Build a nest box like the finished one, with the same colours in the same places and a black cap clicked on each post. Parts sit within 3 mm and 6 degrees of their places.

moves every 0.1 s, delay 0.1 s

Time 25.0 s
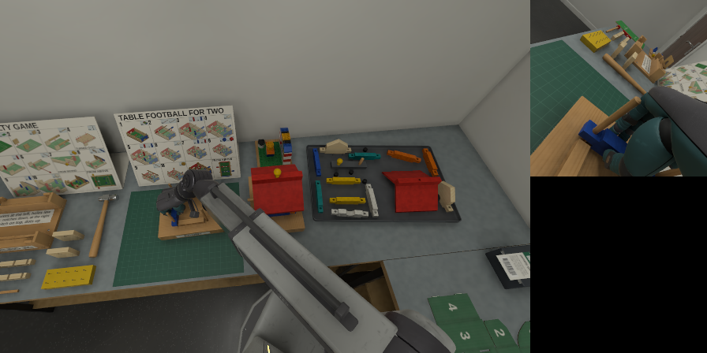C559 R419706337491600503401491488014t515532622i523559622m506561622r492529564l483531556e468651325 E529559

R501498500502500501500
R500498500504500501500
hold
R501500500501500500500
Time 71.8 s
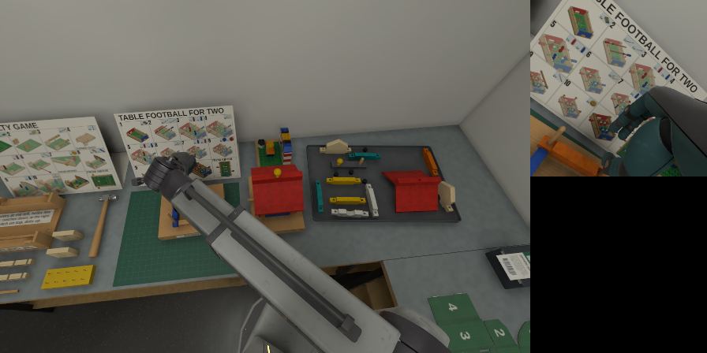C559 R435676359501600504493497600026t515527622i524568623m507568623r491531578l482532570e458625313 E529559

R553489507499514499500
R554492508499513499500
R554495508499512498500
R554498509499512498500
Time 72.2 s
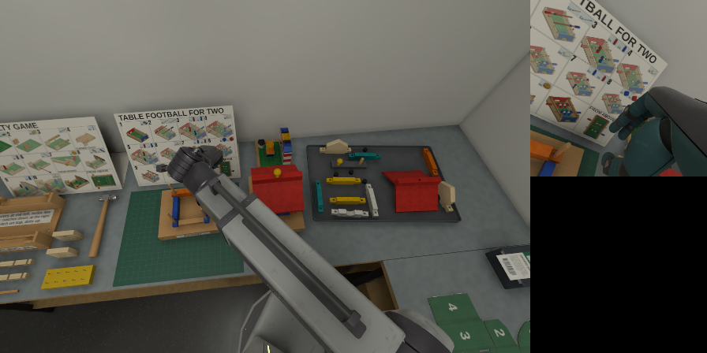C559 R457671362502600502513498599026t515527622i524568623m507568623r491531578l482532570e472620315 E529559

R554499509498511498500
R554500509498511498500
R554501509499511498500
R554502510499510498500
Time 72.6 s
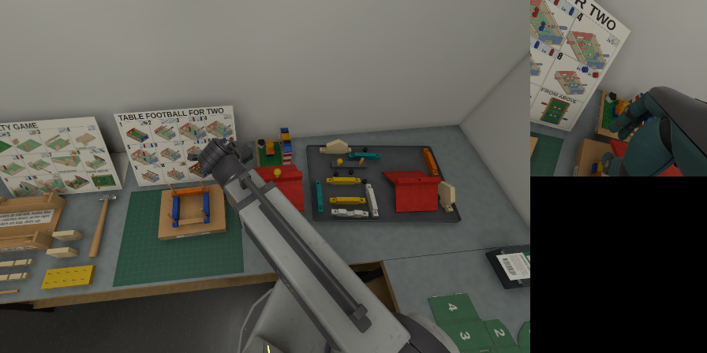C559 R480671365504600499529500596026t515527622i524568623m507568623r491531578l482532570e487619318 E529559

R554502510499510498500
R554503510499510498500
R554503510499510498500
R554504511500510498500
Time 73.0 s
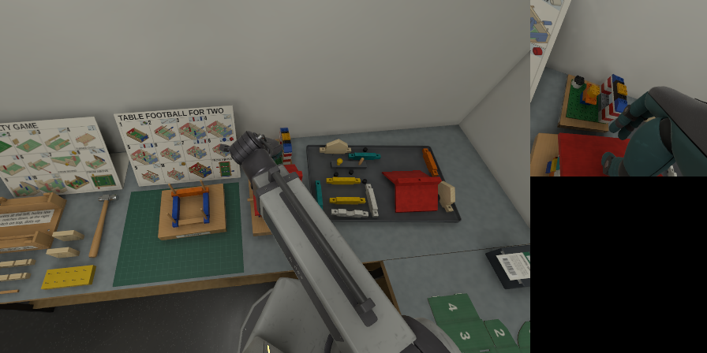C559 R504672369506600496543501590026t515527622i524568623m507568623r491531578l482532570e502620322 E529559

R553504511500510498500
R553504511500509498500
R554504511500509499500
R554505511500509499500
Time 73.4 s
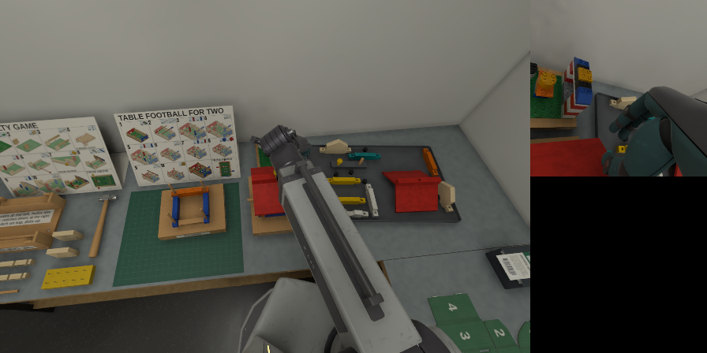C559 R527673374507600495556501583026t515527622i524568623m507568623r491531578l482532570e517621327 E529559

R554505511500509498500
R554505512501510498500
R554506512501510499500
R554506511501509499500
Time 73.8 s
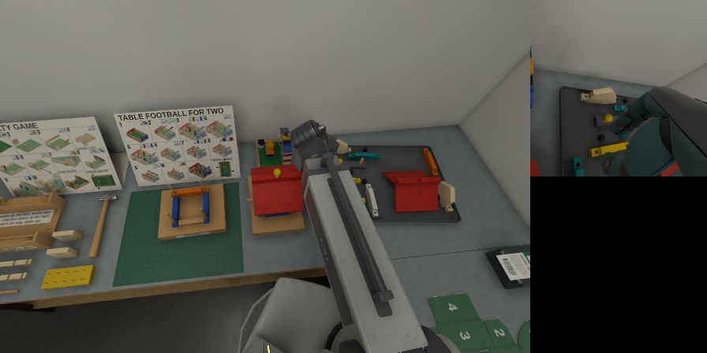C559 R550675378507600494568500574026t515527622i524568623m507568623r491531578l482532570e533623333 E529559

R554506511501509499500
R554506512501509499500
R553507513501509500500
R553507512501509500500
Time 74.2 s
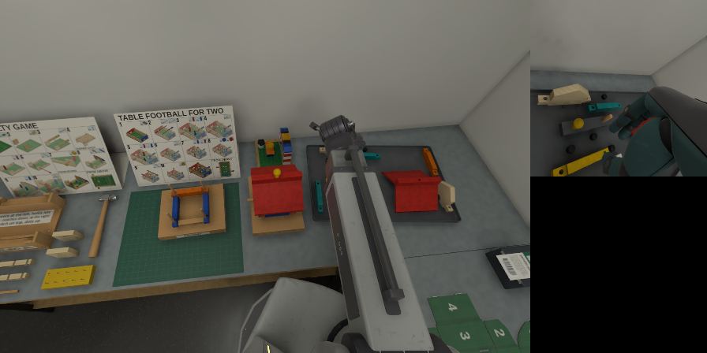C559 R575673378506600494576499564026t515527622i524568623m507568623r491531578l482532570e551621335 E529559

R554507512502509499500
R554508512502509499500
R554508512502509500500
R554508512502509500500
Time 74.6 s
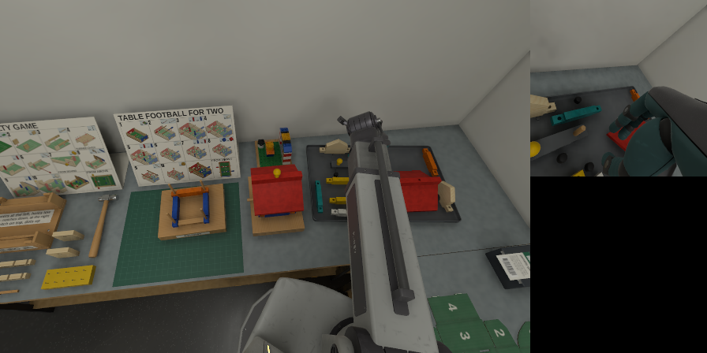C559 R598677383505600495585498553026t515527622i524568623m507568623r491531578l482532570e568623342 E529559

R553508512502510500500
R553509512501510500500
R554509512501509500500
R554510512502509500500
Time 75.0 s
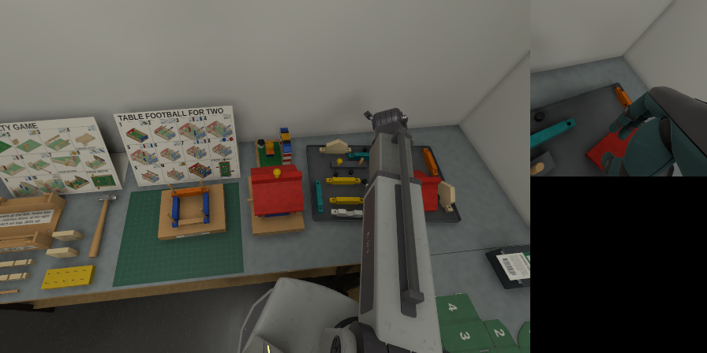C559 R621680388503600496592499540026t515527622i524568623m507568623r491531578l482532570e586627351 E529559

R553511511502510500500
R552511511501510500500
R552512512501510501500
R552513512502510501500
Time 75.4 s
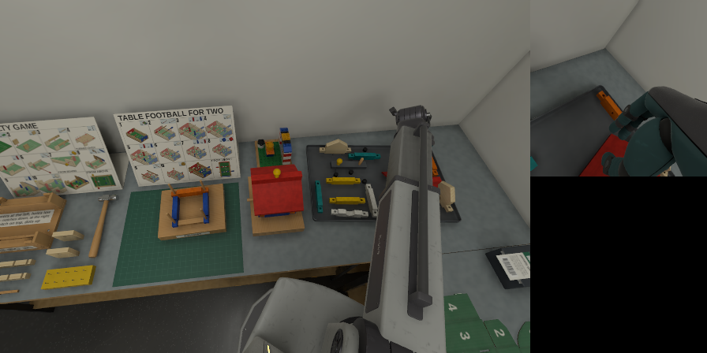C559 R644685393501600498597499526026t515527622i524568623m507568623r491531578l482532570e605630360 E529559

R552514512502510500500
R551515511501510500500
R549518511500511500500
R545521510500511500500
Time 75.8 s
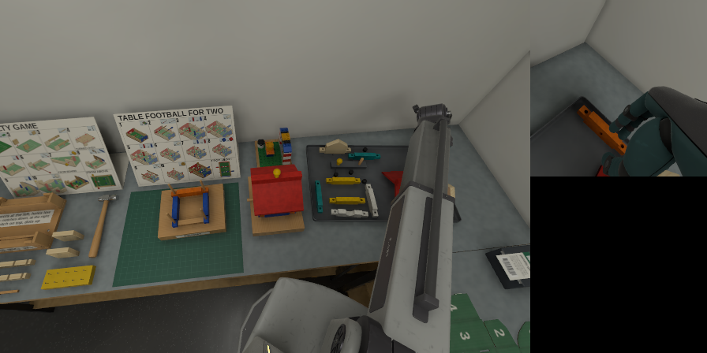C559 R666691399500600499599501511026t515527622i524568623m507568623r491531578l482532570e625636369 E529559

R535522508501508499500
R525522505501504499500
R514517503
R505512501
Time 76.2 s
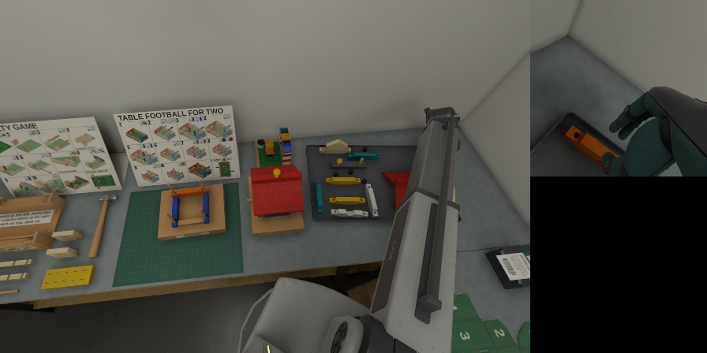C559 R680701402500600500600500500026t515527622i524568623m507568623r491531578l482532570e639645377 E529559

R501506500
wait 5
R500500500
hold
hold
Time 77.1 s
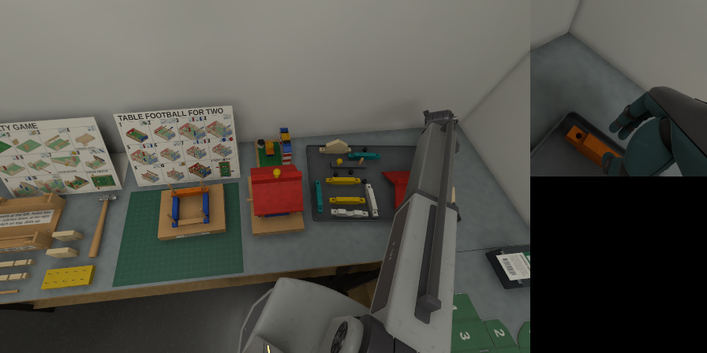C559 R680703402500600500600500501026t515527622i524568623m507568623r491531578l482532570e640648377 E529559

R501505498
R501510497500501500500
R500515498
R500517499t500501501i500495500m500498500
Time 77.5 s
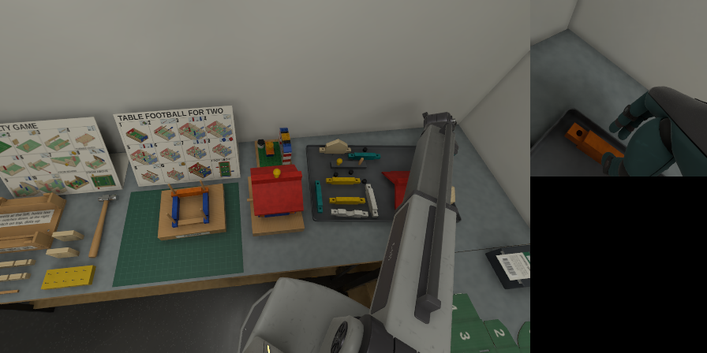C559 R681706401500600500600500500026t515527622i524568623m507568623r491531578l482532570e640649377 E529559

R500515499t500504500i500492499m500495500
R501510499i500492499
R501505500t500505500i500495499m500495500
Rt500504500m500495500
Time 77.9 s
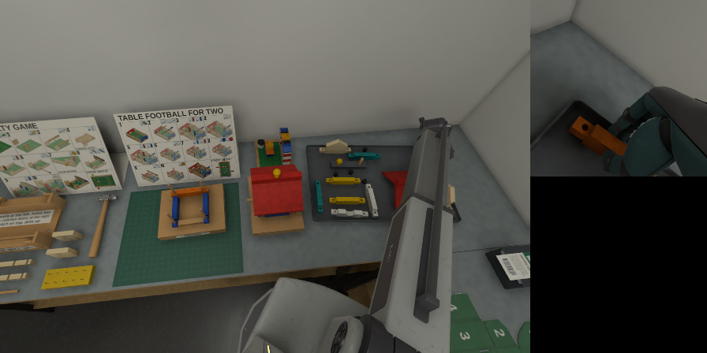C559 R680712401500600500600500500017t515530622i524561623m507563623r491531578l482532570e640655377 E529559

Rt501506498m500497499r500500499
Rt502514495i499494499m499494497r501499496l501500497
Rt502520491i498490497m499491495l502499496
Rt502518492r500499496
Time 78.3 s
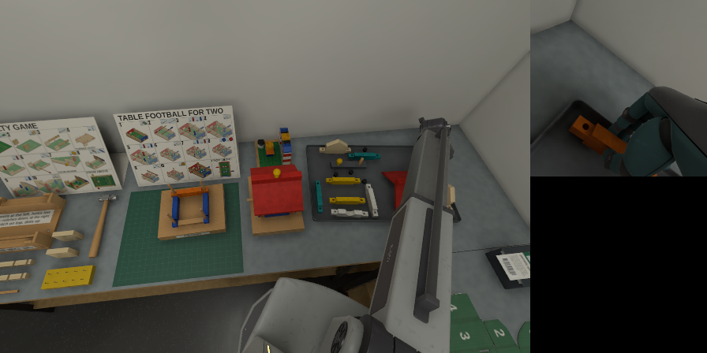C559 R680712401500600500600500500014t515532621i524561623m506561623r491531577l482532568e640655377 E529559

R500499499t502519493i498488497m499490496r500499496l502500496
R500497499r500499496l501500496
R501495500r500499496
R501493500m500491496r500499496l501499496
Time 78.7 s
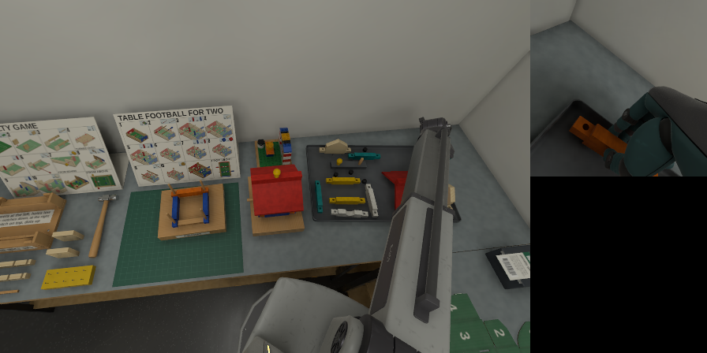C559 R680711401500600500600500500013t515532621i523559622m505560622r492530572l484531563e640655376 E529559

R500495500i499491497r500499496l500500496
R500498500
Rt502519493m500493497r500499496l500500498
Ri498492498r500500496l500500498
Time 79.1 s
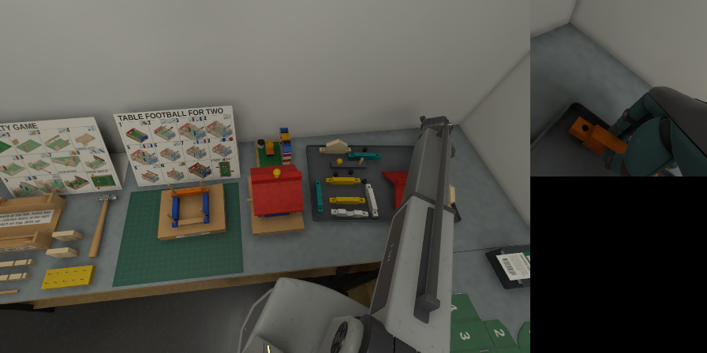C559 R680710401500600500600500500013t515532622i524559622m506560622r492528568l483531559e640653377 E529559

R501498500t502518493
R500493500r500500497
R500486499i499492498r500500497
R499474497t503519493
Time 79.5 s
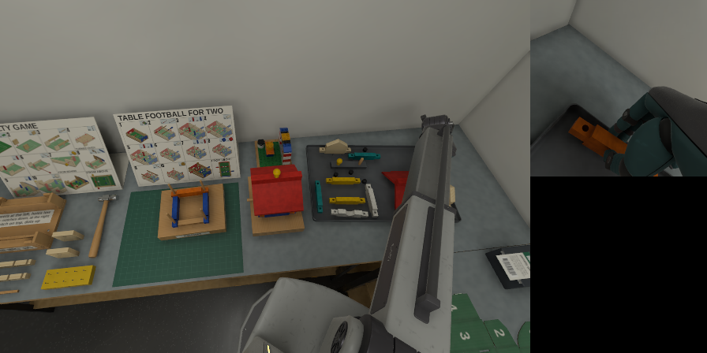C559 R680708401500600500600500500013t514532622i523559622m506560622r492528565l483531557e640652376 E529559

R498462495
R495453492
R494449489
R493448488
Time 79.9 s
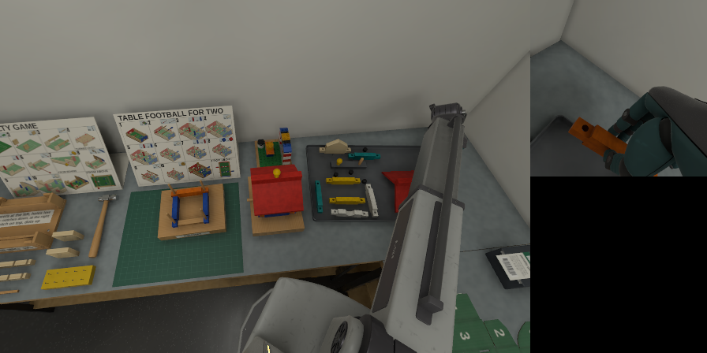C559 R679690398500600500600500500013t515532622i523559622m506560622r492528564l483531556e638638374 E529559

R493447488
R493447488
R493448488
R493448487
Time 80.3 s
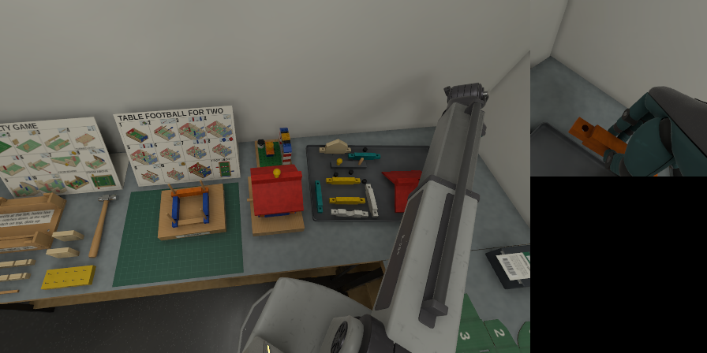C559 R675666393500600500600500500013t515532622i523559622m506560622r492528564l483531556e635618368 E529559

R493448488
R494449488
R494451489
R495457490
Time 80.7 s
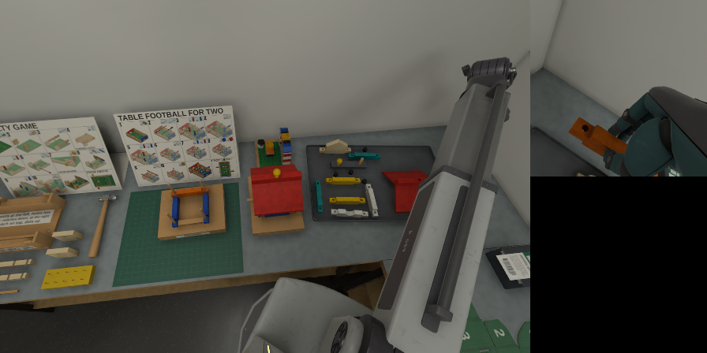C559 R672643387500600500600500500013t515532622i523559622m506560622r492528564l483531556e632598363 E529559

R496465492
R498478495
R499489497
hold
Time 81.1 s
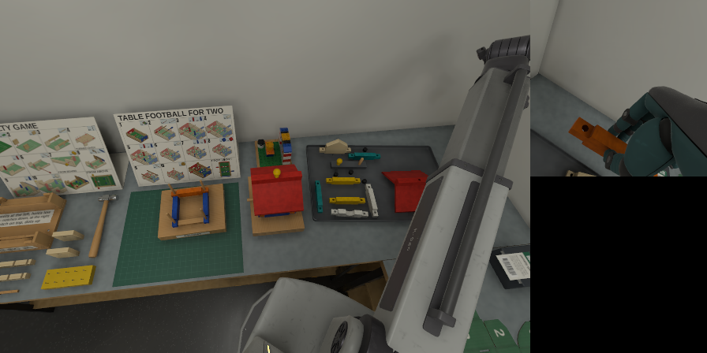C559 R670630384500600500600500500013t515532622i523559622m506560622r492528564l483531556e630585360 E529559

R500499499
hold
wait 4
R502501500
hold
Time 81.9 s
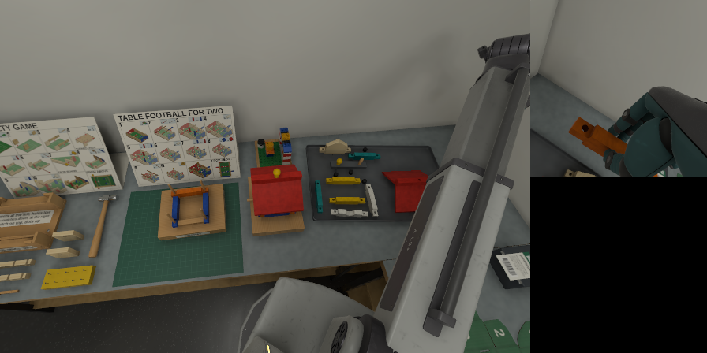C559 R670630384500600500600500500013t515532622i523559622m506560622r492528564l483531556e629584359 E529559

hold
hold
B499500503
B498500511
B496500523
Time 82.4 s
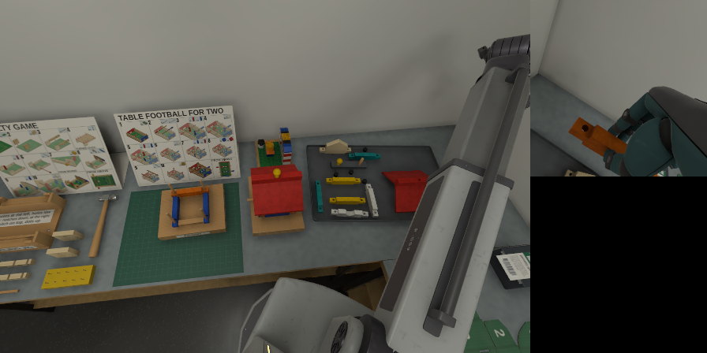C559 R670630384500600500600500500013t515532622i523559622m506560622r492528564l483531556e629584359 E529559

B494500536
B491500546
B489500555
B488500564
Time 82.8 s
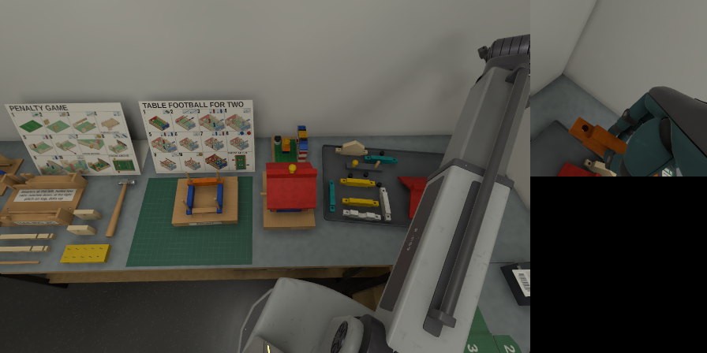C559 R663634388500600500600500501013t515532622i523559622m506560622r492528564l483531556e623588363 E529559

R500500500 B488500570
B487500573
B486500575
B486500575
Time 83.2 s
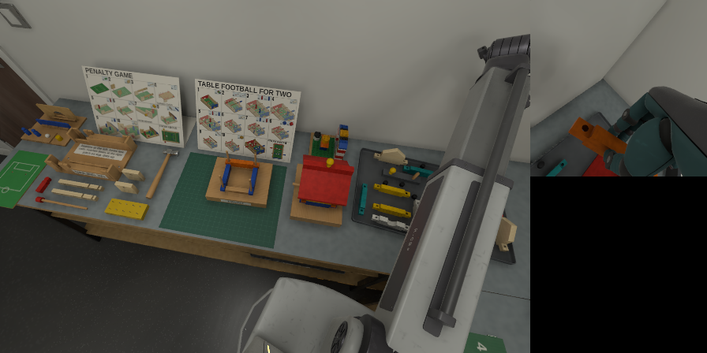C559 R660634391500600500600500502013t515532622i523559622m506560622r492528564l483531556e620588365 E529559

B487499572
B488499566
R502500500 B489500560
B491500552
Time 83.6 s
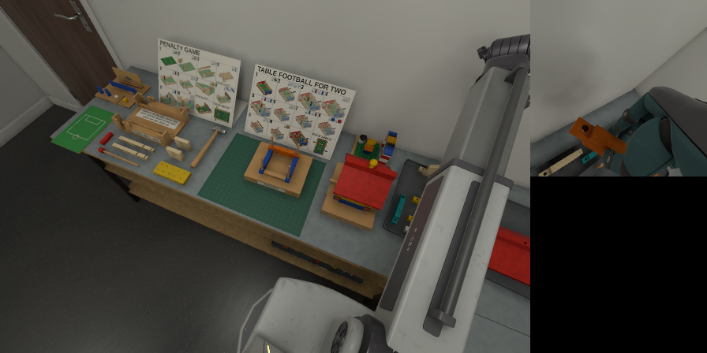C559 R661633386500600500600500500013t515532622i523559622m506560622r492528564l483531556e620587361 E529559

B493500541
B494500530
B496500518
hold
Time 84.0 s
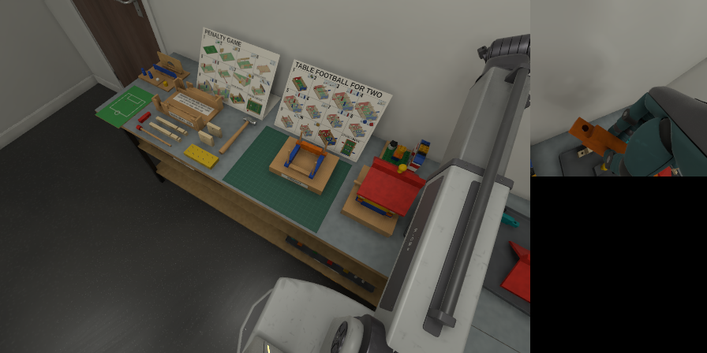C559 R665630387500600500600500499013t515532622i523559622m506560622r492528564l483531556e624584363 E529559

B500500502
B500500502
B500500503
Rt504519493m499494498r500501498 B499500505
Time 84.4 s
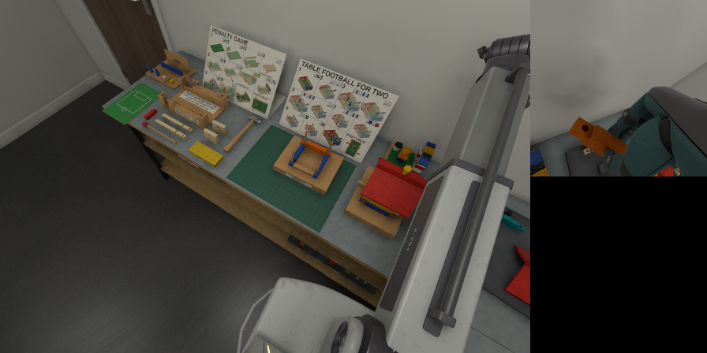C559 R670634390500600500600500498013t515532622i523559622m506560622r492528564l483531556e629588366 E529559

B498500507
B498500508
B499501509
B498501511
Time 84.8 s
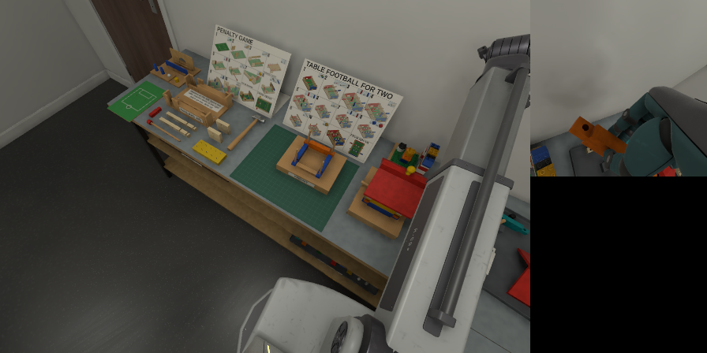C559 R670634390500600500600500499013t515532622i523559622m506561623r492529564l483531556e629588366 E529559

B498500512
B498500513
Rt503518493 B497500514
B497500515
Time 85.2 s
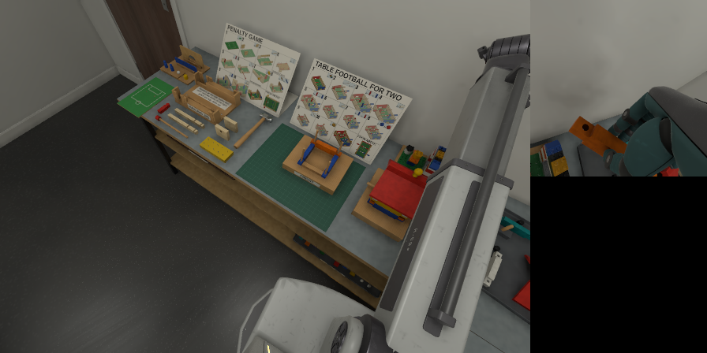C558 R667632389500600500600500499013t515532622i524559622m506561623r492529563l483531556e626586364 E529559

B497500515
B497500516
B497500517
B497500517
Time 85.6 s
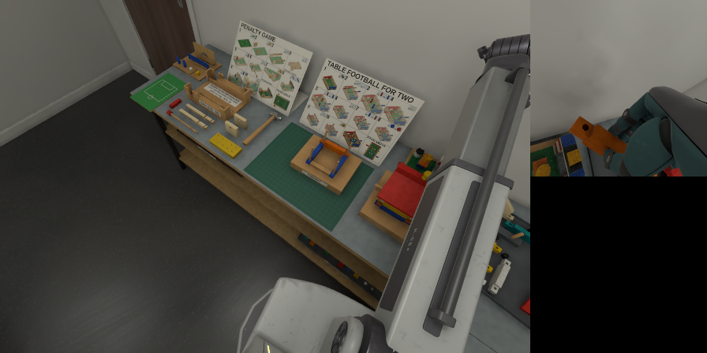C560 R666635388500600500600500501013t515532622i523559622m506561623r492529563l483531556e626589363 E529559

B497500517
B497500517
B497500517
B497500517
